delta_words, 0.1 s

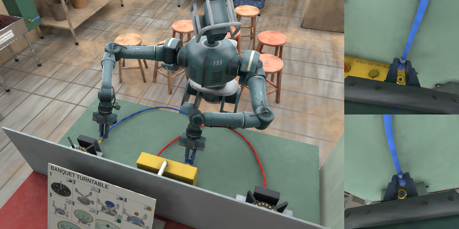R -381 987 856, -17 89 -42, 94 1 -35, 16. L 38 988 693, -15 90 -41, 94 0 -34, 16. Base. Camera 1033, -3 71 71, 100 4 0

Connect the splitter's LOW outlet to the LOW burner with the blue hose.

R left 1 up 1 near 1 close 16 L right 1 up 1 near 1 close 16 B500500500
